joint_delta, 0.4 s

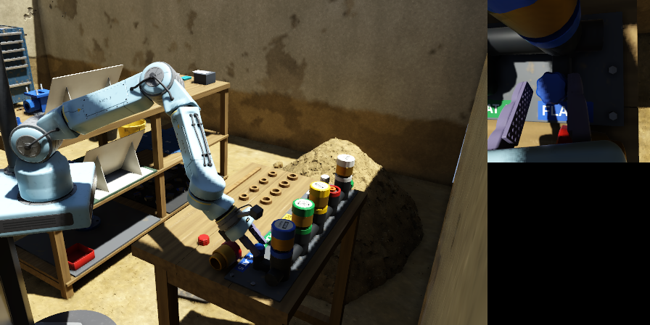R joints 12 61 -42 95 -45 -36 -93, 599 -421 69, 56 -41 -72, -60 -80 -1, 39. Torso joints 583. Base. Camera 341 -1201 674, 25 88 -41, 97 -26 3

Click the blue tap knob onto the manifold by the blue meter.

R504477501503463508518500
